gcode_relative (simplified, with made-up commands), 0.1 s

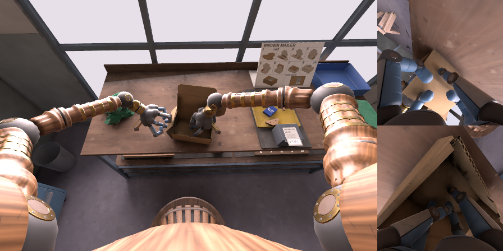R 612 -74 31, 5 25 -97, 16 95 25, 0, tips 0 28 160, 35 6 190, -1 37 190, -33 2 190. L 613 108 66, -13 -69 -71, 14 70 -70, 19, tips 0 5 181, 34 0 132, 0 -34 132, -34 0 132. Base. Head -2 59. Camera 101 0 910, 52 -2 -85, -3 -100 0

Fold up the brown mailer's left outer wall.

T2 G91 G1 X-0.9 Y-3.0 Z-4.4 A3.0 B-0.7 C0.1 S12.1
T2 M100 (thumb) 0.0 -1.0 -0.4
